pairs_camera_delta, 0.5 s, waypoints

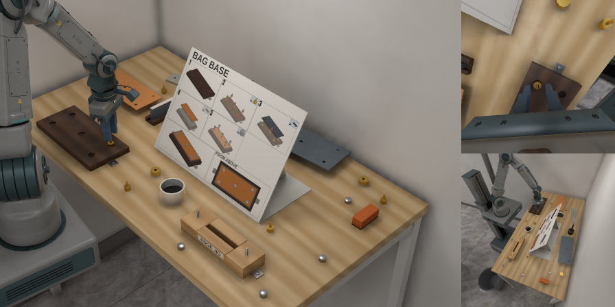R -329 -57 1922, 1 79 62, -30 59 -75, 27. Base. Camera 1202, 0 -79 -62

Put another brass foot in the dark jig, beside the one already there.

position x=+125 y=+37 z=-103 rotation rx=-0.1 ry=+10.5 rz=+8.4 | base forward=+0 left=+0 turn_left=+0.0
